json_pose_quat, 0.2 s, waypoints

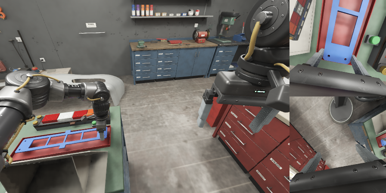R 353 -159 426, 0 0 -100, 0 100 0, 110. L 565 312 50, -4 13 -99, 95 31 0, 83. Base. Camera 137 11 645, 80 10 -59, 12 -99 0
{"right": {"position": [0.353, -0.159, 0.426], "rotation": [0.001, 0.000, 1.000, 0.001], "gripper": 0.110}, "left": {"position": [0.565, 0.312, 0.050], "rotation": [0.054, -0.588, -0.806, -0.039], "gripper": 0.083}, "base": [0.000, 0.000, 0.000]}

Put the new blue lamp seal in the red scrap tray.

{"right": {"position": [0.352, -0.159, 0.426]}, "left": {"position": [0.564, 0.312, 0.025], "rotation": [0.058, -0.588, -0.806, -0.041], "gripper": 0.073}}
